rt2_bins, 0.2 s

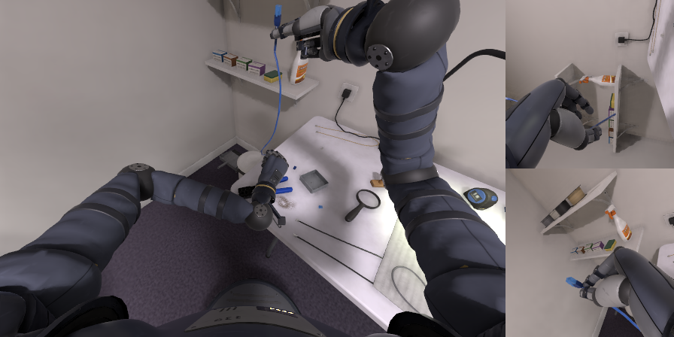R 544 -32 1244, 46 85 -26, 88 -48 0, 0, tips 16 40 126, 18 52 126, 6 45 63, -10 44 56, -22 42 50. L 531 -37 901, 90 27 -34, -42 73 -54, 11, tips 15 -28 125, 15 -66 125, 7 -43 74, -10 -40 66, -21 -39 59. Base. Head 2 50. Camera 128 3 1323, 65 3 -76, 4 -100 0

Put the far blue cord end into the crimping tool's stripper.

0 128 128 128 128 128 128 255 128 128 128 128 128 128 128 128 128 128 128 128 128 128 128 135 130 127 111 113 136 225 128 128 128 128 128 128 128 128 128 128 128 128 128 128 128 128 128 128 128 128
